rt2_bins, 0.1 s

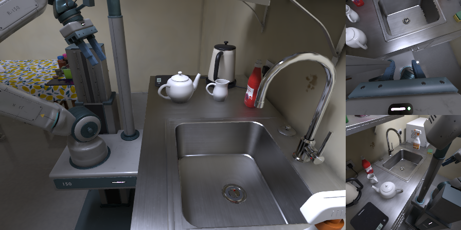R 59 103 468, 11 46 -88, 97 -24 0, 46. Camera 764 317 673, -86 4 -52, 4 100 0

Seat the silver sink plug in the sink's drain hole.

0 133 144 120 128 128 128 149
